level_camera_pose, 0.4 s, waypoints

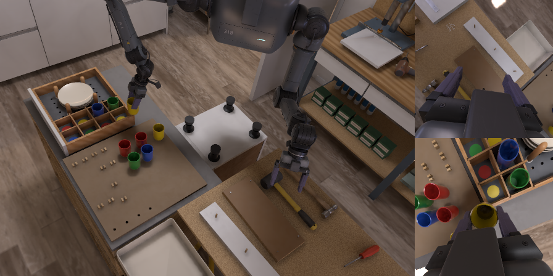R -227 1263 1202, -31 94 -14, -38 1 92, 57. L 418 1087 672, -12 87 -49, -97 -1 22, 94. Camera 1443, 9 78 62, 99 -11 0
R443816550469594486462501592057 L604772418488587451403499522094

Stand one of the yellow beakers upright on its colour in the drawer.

R427819554467594491475500597051
